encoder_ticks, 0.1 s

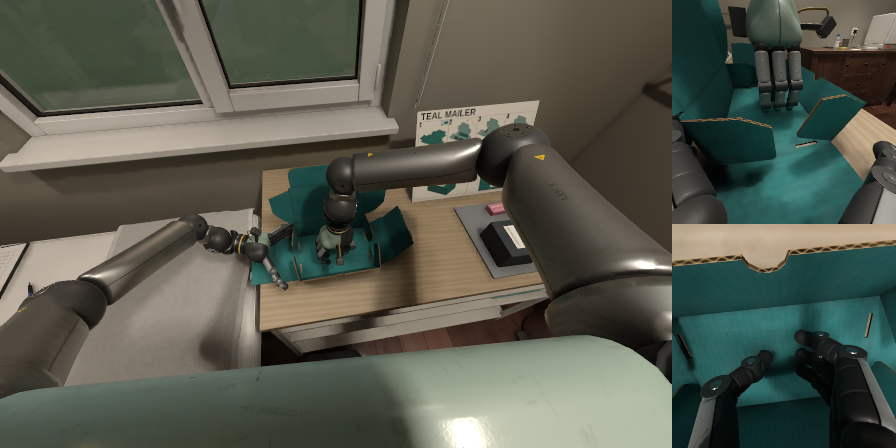R joints 83 18 -105 97 -69 -9 74, 464 -30 22, 0 7 -100, -7 100 7, 26, tips 0 -23 145, 23 21 147, 0 21 146, -23 21 146. L joints 41 40 -65 68 -60 50 92, 467 83 33, -18 -97 -19, -98 19 -5, 126, tips 0 103 125, 23 -104 127, 0 -101 129, -23 -102 129. Torso joints 734. Base. Head -5 55. Camera 124 -4 670, 57 -5 -82, -9 -100 0
2987,2253,849,3157,1258,1949,2893,26,0,-23,145,23,21,147,0,21,146,-23,21,146,2516,2498,1306,2824,1368,2621,3093,126,0,103,125,23,-104,127,0,-101,129,-23,-102,129,734,0,0,2048,1991,2675

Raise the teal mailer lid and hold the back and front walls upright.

2977,2261,845,3154,1275,1944,2879,33,0,-30,147,23,21,146,0,21,146,-23,21,146,2471,2510,1352,2869,1395,2584,3125,126,0,102,124,23,-104,127,0,-102,128,-23,-102,128,734,0,0,2048,1992,2674
